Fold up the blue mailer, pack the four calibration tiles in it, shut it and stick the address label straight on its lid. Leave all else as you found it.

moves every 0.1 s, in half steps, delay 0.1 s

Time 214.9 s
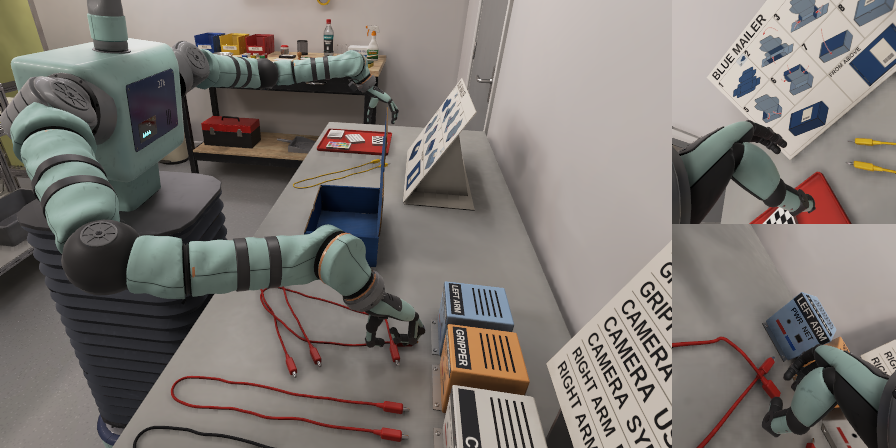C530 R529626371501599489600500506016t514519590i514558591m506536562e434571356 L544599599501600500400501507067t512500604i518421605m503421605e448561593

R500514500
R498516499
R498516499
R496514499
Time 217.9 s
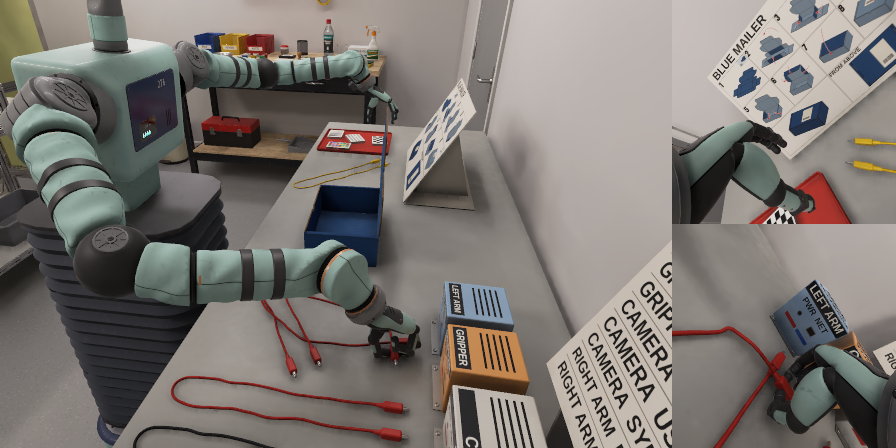C530 R529632371501599489600500506001t515528590i515548591m506536555e435575358 L544599599501600500400501507067t512500604i518421605m503421605e448561594

R499476502498488499500
R502474507496476499500
R506480518496458499500
R509488528494442498500
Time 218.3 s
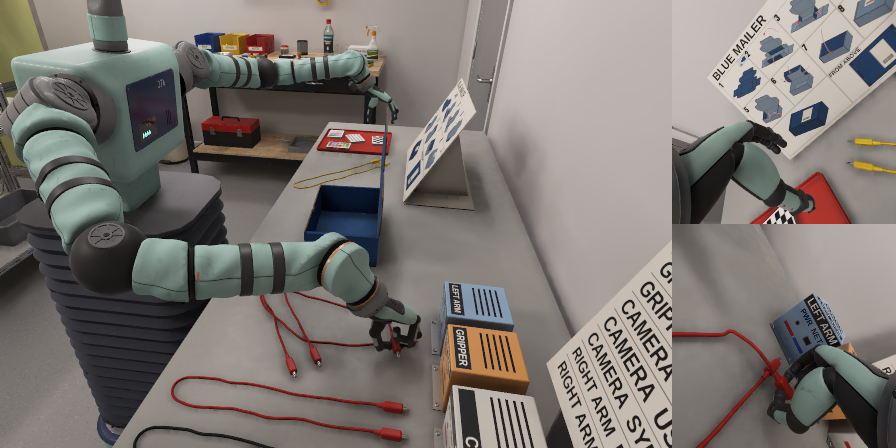C530 R530628373503599487598500519002t515528590i515548591m506537553e435573357 L544599599501600500400501507067t512500604i518421605m503421605e448561594

R511494537491428495500
R510498542489420494500
R506502543491418492500
R500508541493418492500
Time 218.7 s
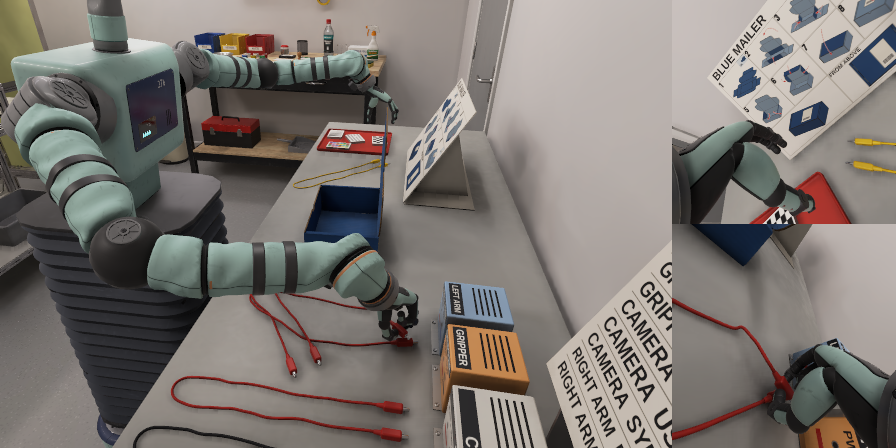C530 R533627381514598485574500568002t515528590i515548591m506537553e439573361 L544599599501600500400501507067t512500604i518421605m503421605e448561594

R494510536496426492500
R491512531497436495500
R491512521498452496500
R491510511500468500500
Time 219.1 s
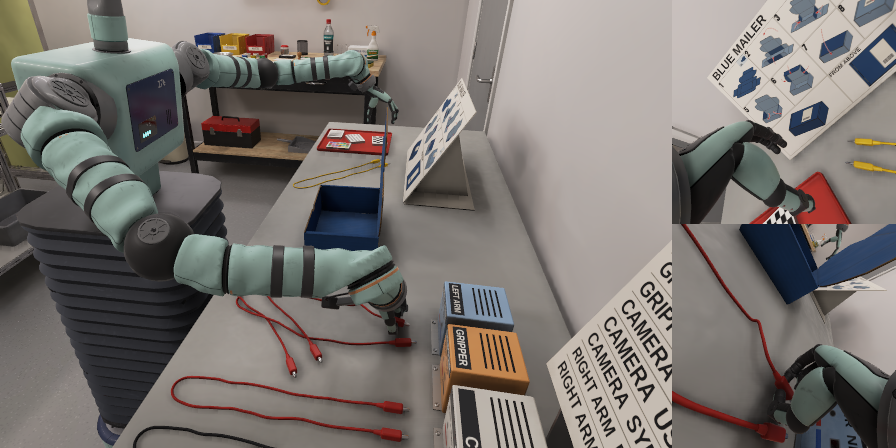C530 R533630389525597492530500595002t515528590i515548591m506537553e445576369 L544599599501600500400501507067t512500604i518421605m503421605e448561594

R492504504500482500500
hold
R496498499
R496498499499500502500
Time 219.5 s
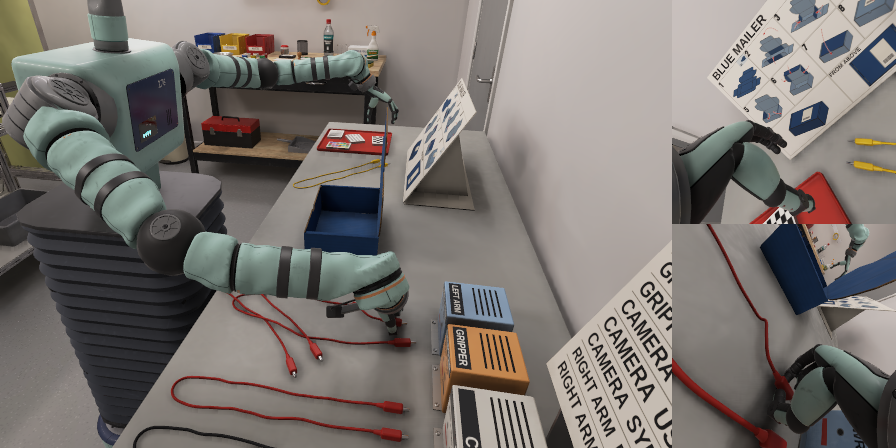C530 R532632390526596496519500598002t515528590i515548591m506537553e448576372 L544599599501600500400501507067t512500604i518421605m503421605e448561594

hold
R498498499
hold
hold
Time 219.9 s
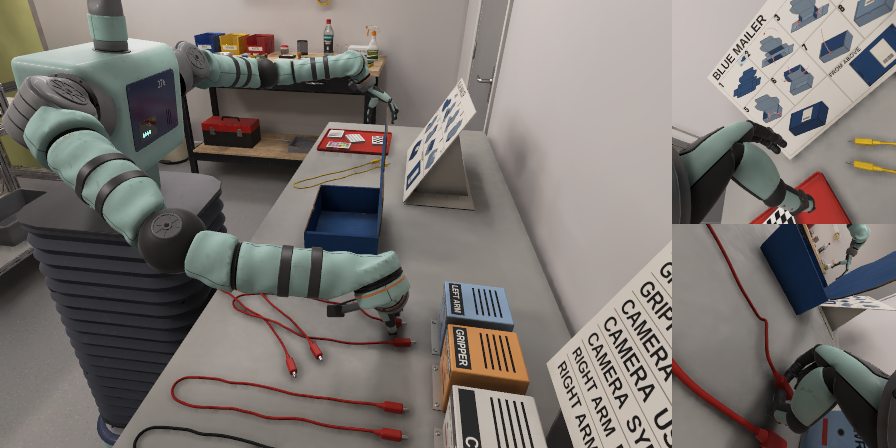C530 R532632390525597495518500598002t515528590i515548591m506537553e448576373 L544599599501600500400501507067t512500604i518421605m503421605e448561594

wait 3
R496498499
hold
hold
R497500497t500504499i501494497
Rt500501500i500498499
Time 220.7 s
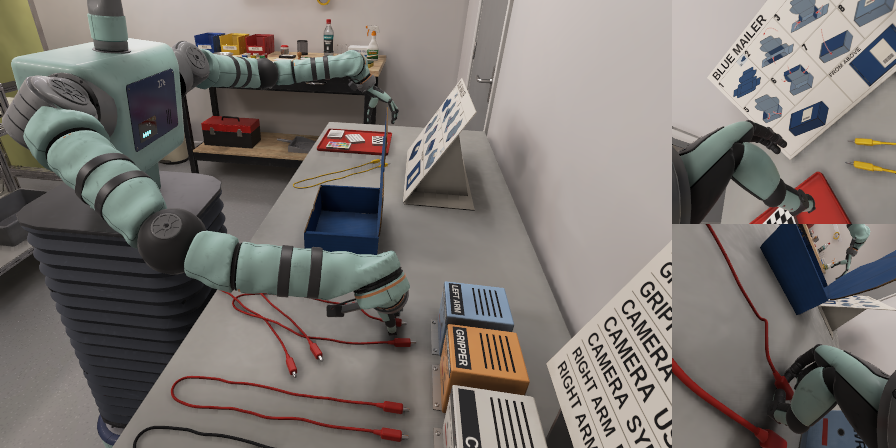C530 R532632390525597495519500598002t515528590i515548591m506537553e448576373 L544599599501600500400501507067t512500604i518421605m503421605e448561594

Rt500499500i500501500
hold
R496490499t500498499i500502500
R494476501500502500500t500498500i500503501
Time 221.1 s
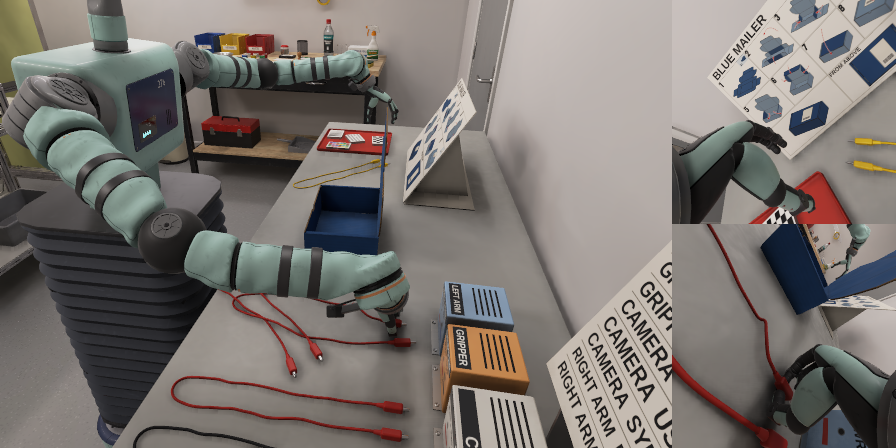C530 R532632389525597495519500598004t515527590i515549591m506537553e448576373 L544599599501600500400501507067t512500604i518421605m503421605e448561594

R488460506500512500500t499496500i499505500
R477452510502522501500
R467458512503528505500t500498500m500500501
R466472514504530508500t501500500i500502500m500499504
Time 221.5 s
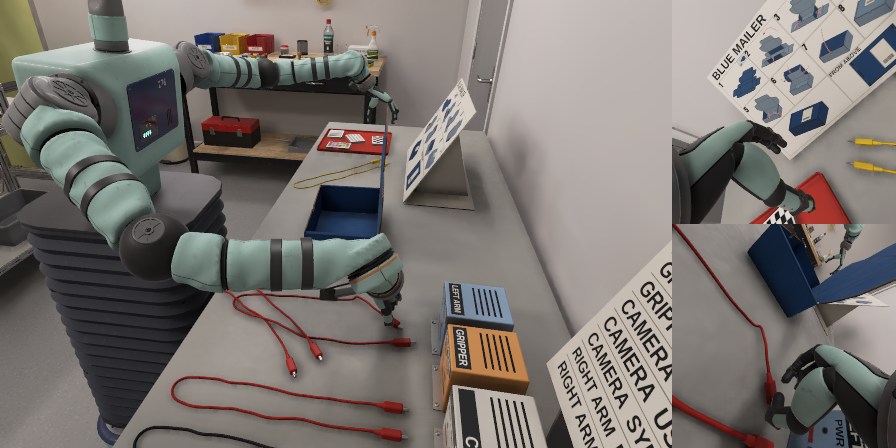C530 R530625391524597493527501596010t514523590i515554591m506537553e443575366 L544599599501600500400501507067t512500604i518421605m503421605e448561594

R475484508503520505500m500499506
R489492504503508503500m500499506
Rm499500505
R498498499
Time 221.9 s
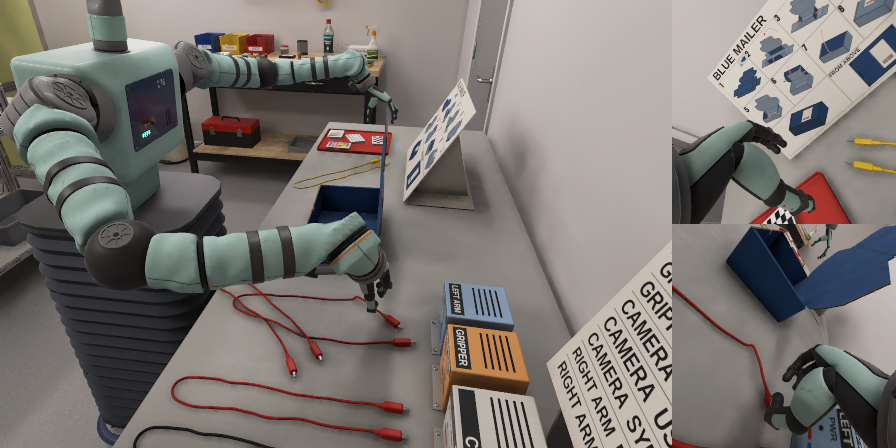C530 R525621393519598491542500591010t515523590i515555591m506536559e438574360 L544599599501600500400501507067t512500604i518421605m503421605e448561594

hold
hold
L486496473500504497500t500497500i500503500m500503500
L477494443498510496500t500491500i500508500m500508500
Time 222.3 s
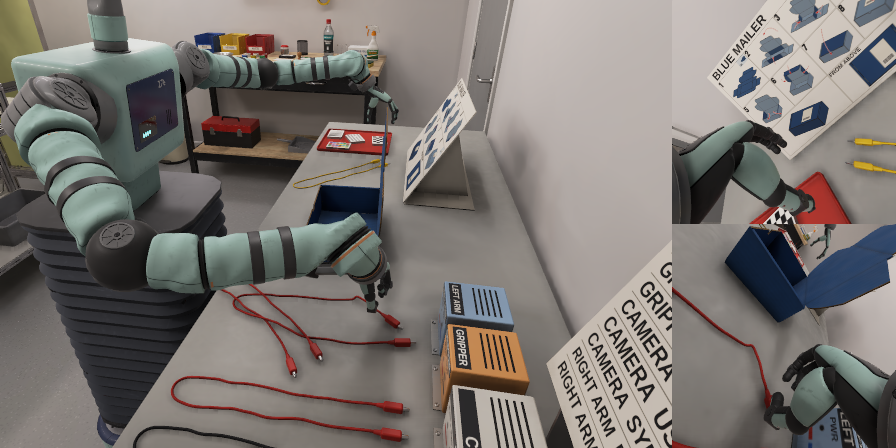C530 R525621393519598492542500591010t515523590i515556591m505536562e438574360 L544599599501600500400501507067t512500604i518421605m503421605e448561594

L464494414496516492500t500497500i500501500m500501500
L455492390495520491500t500494500i500503500m500502500
L450494377496522492500t500499500i500502500m500502500
L450494377496524492500t500496500i500504500m500505500
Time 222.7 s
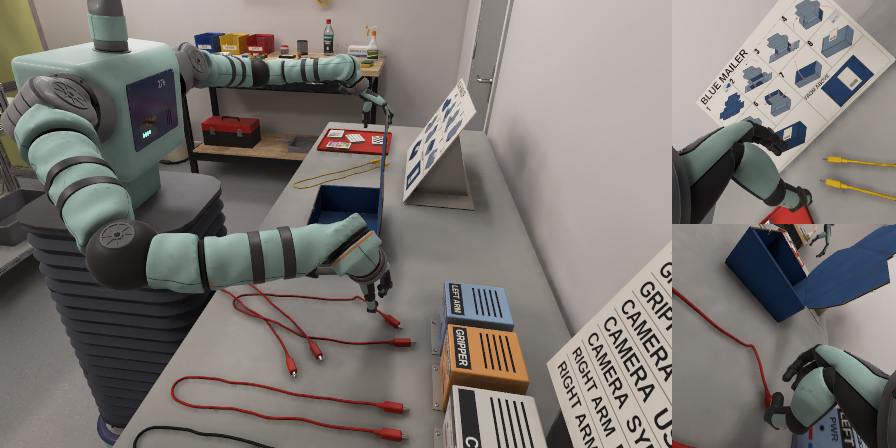C530 R525621393519598492542500591010t515523590i515556591m505536562e438574360 L536598578507600498402508519056t512494605i518426605m503425605e438561599

L450494377495524491500t500496500i500504500m500505500e485516503
L450494377495524491500i500504500m500505500
L450494377495524491500t500496500m500502500
L450494377495524491500t500499500m500502500
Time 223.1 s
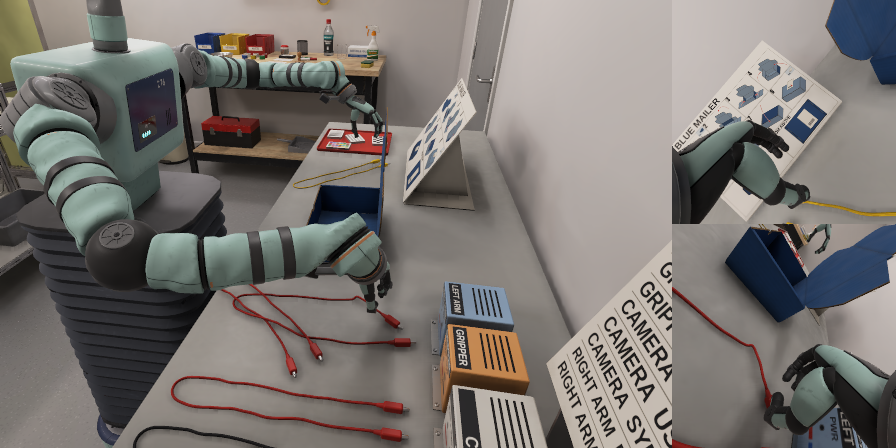C530 R525621393519598492541500591010t515523590i515556591m505536562e438574360 L527598555513599495407514534048t512491605i518430605m503430606e435563600

L451494379495522491500t500497500i500502500
L453494377495522491500t501500500i500501500
L453494377495524491500e532548467
L453494377495524491500t500501500e537554458
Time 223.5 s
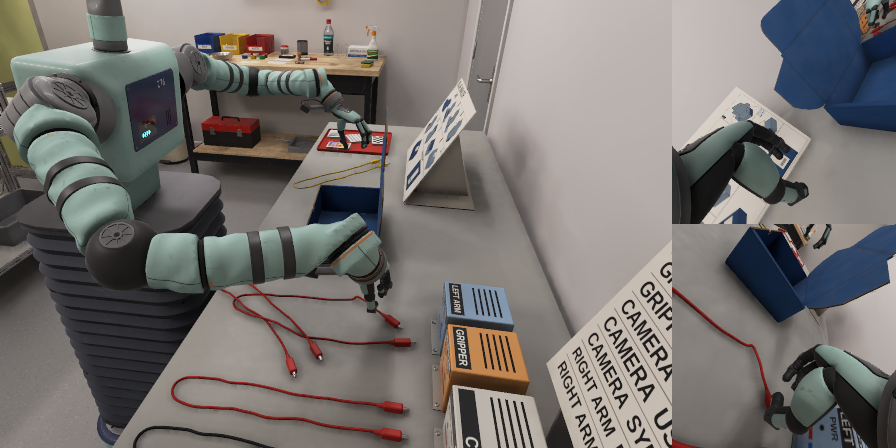C530 R525621393519598492542500591010t515523590i515556591m505536562e438574360 L517597528519598489415522548043t513488605i518433605m503432606e438569597

L457494378495524491500e543552447
L461494376498524490500e549550439
L467496376498522490500
R497498500 L469498375495522491500
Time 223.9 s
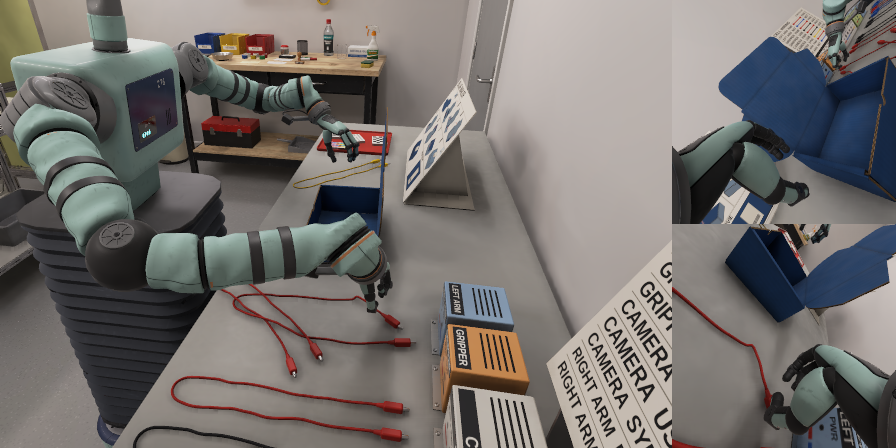C530 R525621393519598492542500591010t515523590i515556591m505536562e438573360 L508597501524596483427529562044t513489605i518433605m503432606e447581586

L472496375495524491500
L472496375496524489500
L474496373496522489500
R497496500500502500500t499497501i499503500 L475498375495522491500
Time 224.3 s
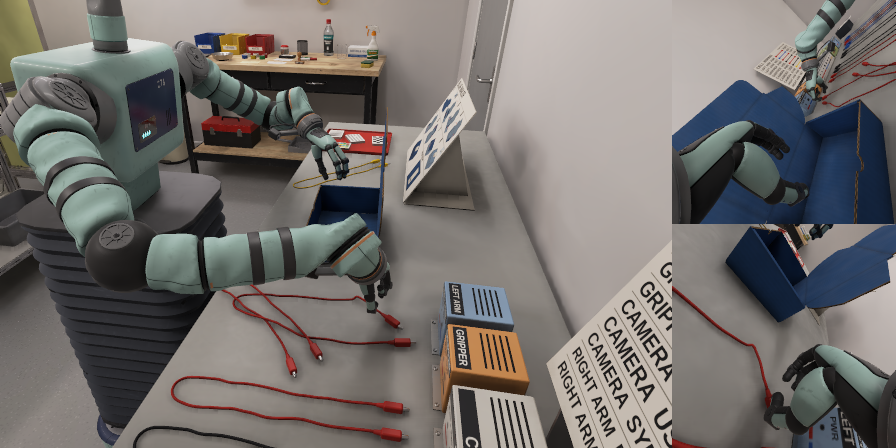C530 R525621393519598492542500591010t515523590i515556591m505536562e438574360 L503596473527593476441536572044t513489605i518433605m503432606e458590567

R501500498500508500500t499496501i499504500 L474498376495524491500
R505502497502514501500 L473502378496524489500
R511506493503520503500 L471510379496518492500
R515508491502528504500t500499500 L470518381497512495500
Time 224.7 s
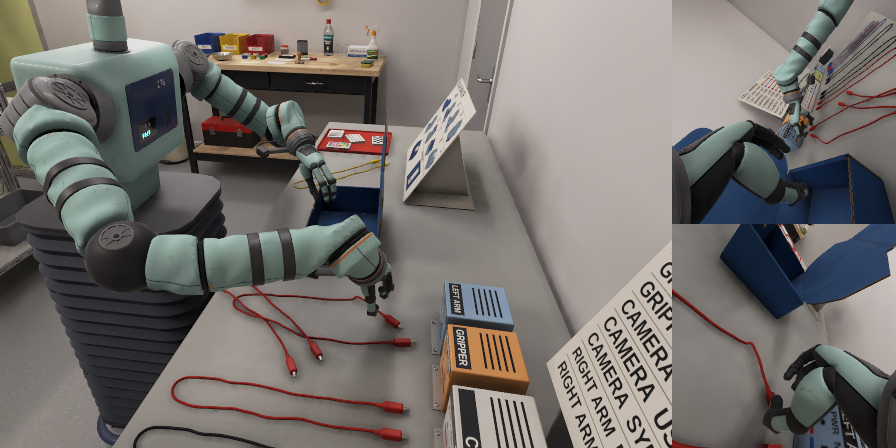C530 R525622392518598491547500588015t514520591i514559591m505536562e438574360 L497597445529590469457541580044t513489605i518433605m503432606e464593545

R516510493502530504500 L467530381
R515508494503530505500 L466542386498502499500
R512506494503524503500e511494506 L467554394
R508502496502516501500 L470564407
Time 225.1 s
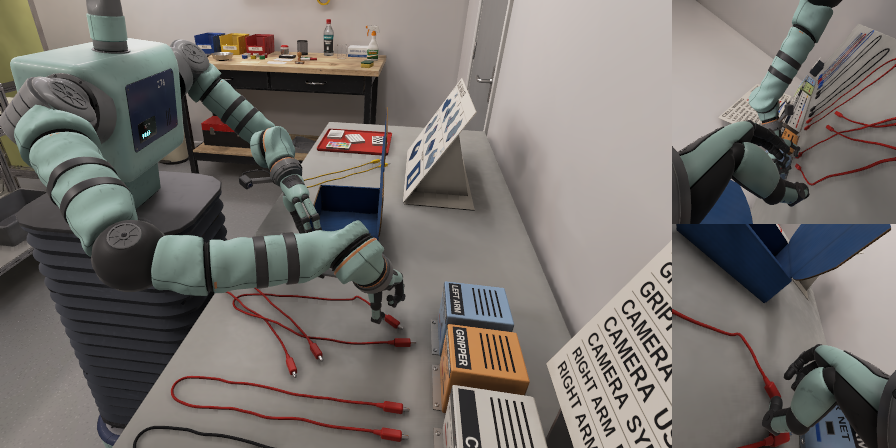C530 R529625390512599490565500576016t514519591i514560591m505536562e439574362 L490604418530590467463543582044t513489605i518433605m503432606e463597522

L481562441
L490552477
L497530497
L499510502
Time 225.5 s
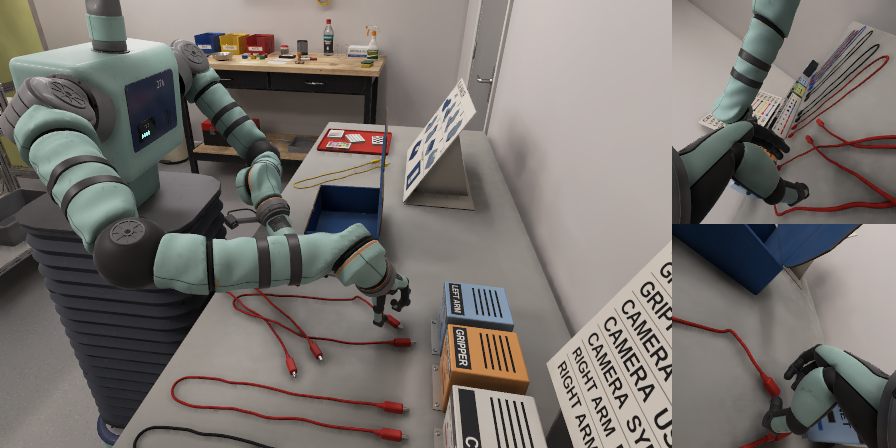C530 R530626389510599491570500571016t514519591i514560591m505536562e440573362 L486617404530589466463543582044t513489605i518433605m503432606e456600510

hold
R497498500500502500500
hold
L500498503
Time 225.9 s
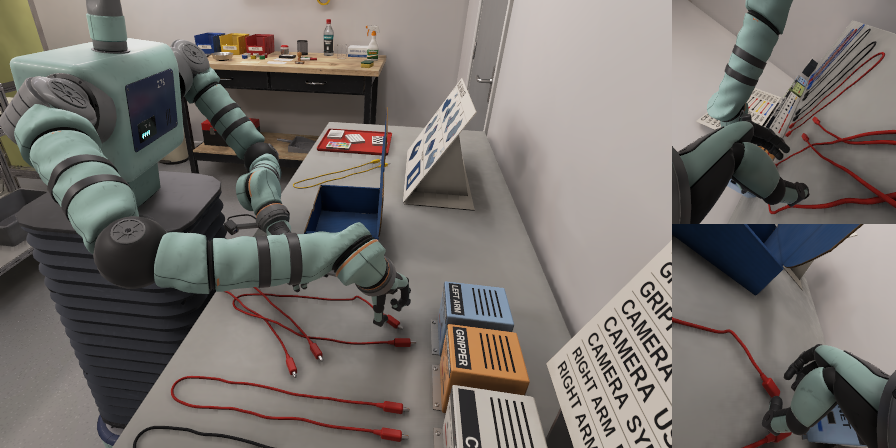C530 R530626389510599490571500571016t514519591i514560591m505536562e440573362 L486618403530589466463543582044t513489605i518433605m503432606e456600510

hold
hold
R499494504 L499496504
R499494507 L499496507
hold
